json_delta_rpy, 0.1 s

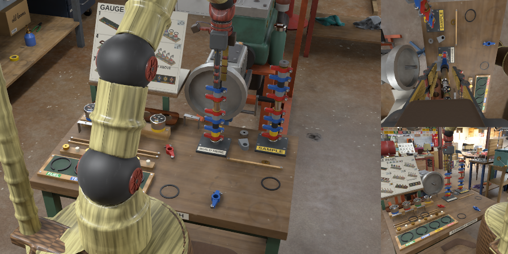R 702 2 1053, 0 -1 -100, -99 -14 0, 42. Camera -550 -412 1806, 75 31 -59, 39 -92 2

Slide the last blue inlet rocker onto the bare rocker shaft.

{"arm": {"position": {"x": -0.1, "y": -1.4, "z": 2.2}}}
